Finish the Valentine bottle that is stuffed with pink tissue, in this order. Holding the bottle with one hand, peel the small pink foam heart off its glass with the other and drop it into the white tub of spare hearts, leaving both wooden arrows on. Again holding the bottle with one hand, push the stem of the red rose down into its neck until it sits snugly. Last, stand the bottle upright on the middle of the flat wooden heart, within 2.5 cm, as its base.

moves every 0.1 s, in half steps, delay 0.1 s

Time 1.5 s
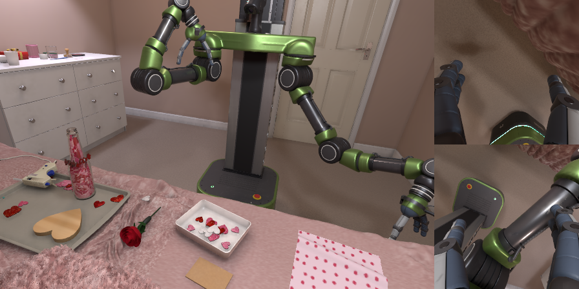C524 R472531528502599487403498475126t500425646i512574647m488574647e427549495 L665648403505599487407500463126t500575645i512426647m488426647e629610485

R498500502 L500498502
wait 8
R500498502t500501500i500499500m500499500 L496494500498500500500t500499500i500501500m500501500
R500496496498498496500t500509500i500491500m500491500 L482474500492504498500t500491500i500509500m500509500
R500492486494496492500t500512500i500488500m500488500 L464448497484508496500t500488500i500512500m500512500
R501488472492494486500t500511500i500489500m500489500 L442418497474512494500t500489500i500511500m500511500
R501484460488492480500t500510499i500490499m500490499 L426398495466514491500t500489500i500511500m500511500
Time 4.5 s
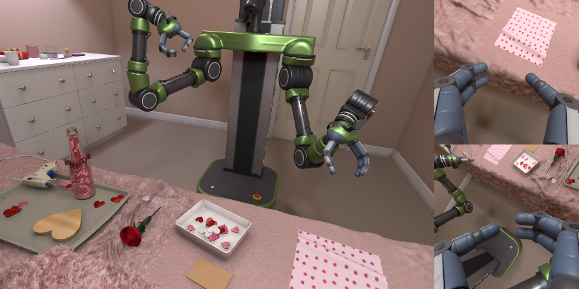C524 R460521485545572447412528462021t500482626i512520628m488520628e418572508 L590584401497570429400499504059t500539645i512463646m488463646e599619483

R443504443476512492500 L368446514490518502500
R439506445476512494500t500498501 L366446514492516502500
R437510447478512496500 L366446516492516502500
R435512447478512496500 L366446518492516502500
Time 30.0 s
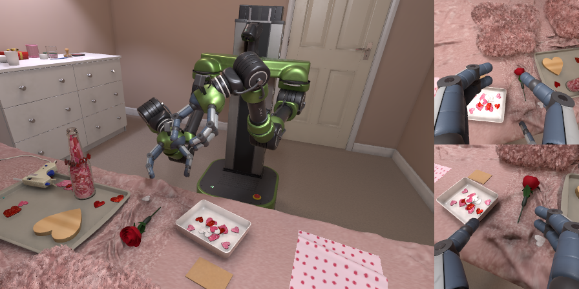C524 R461597406508557418401500490086t500448646i512551647m488551647e458631502 L480561377460564434414500551043t500531646i512470647m488470647e545588457

R388490586482506498500 L463600533
R384492582484506498500 L463600533
R383496576484504498500 L461600533502498500500
R377502562484502500500 L458600525504494498500
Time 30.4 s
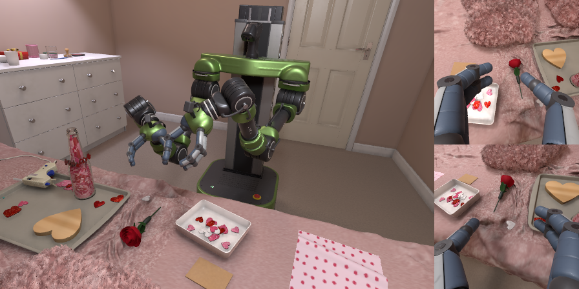C524 R441596419506548413400500493086t500448646i512551647m488551647e447637512 L473578382461564434414500551043t500531646i512470647m488470647e542602463

R371510548484502500500 L452598517508490496500
R365518530484502500500 L448592503512484494500
R364524514486502500500 L442586491518480492500
R364528502486502500500 L442576481520476492500
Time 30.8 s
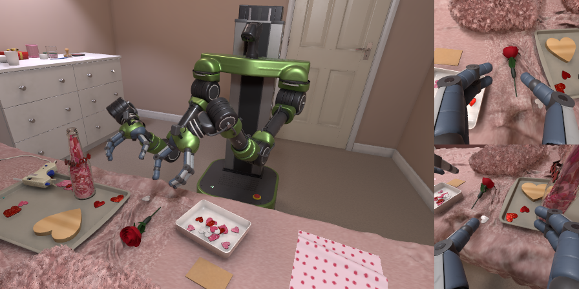C524 R419598425506540408400500493086t500448646i512551647m488551647e438638520 L465594383468569436410499544043t500531646i512470647m488470647e538608468

R368530494486502500500 L444564475520474490500
R386526494488502500500 L454548477518478492500
R412520494 L466534481514482494500
R448510497496502500500 L482518490
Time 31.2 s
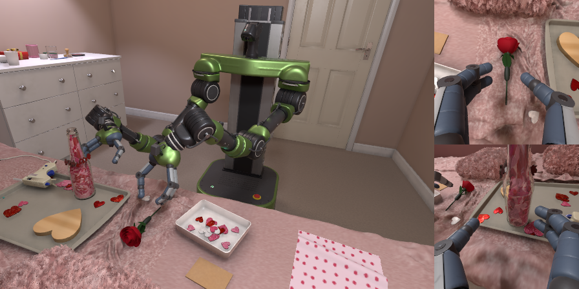C524 R399603424506533406400500494086t500448646i512551647m488551647e430634523 L456604379480578440405499532043t500531646i512470647m488470647e533599468

R476504498
R494500500498500500500
L502498500500500500500
hold
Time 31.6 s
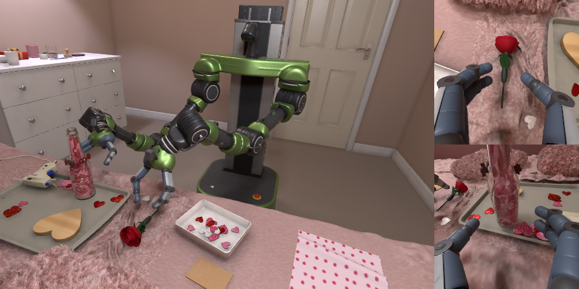C524 R396604423506532406400501494086t500448646i512551647m488551647e429633523 L455606379481579441405499530043t500531646i512470647m488470647e532597468

hold
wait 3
R504498500 L504496500
hold
hold
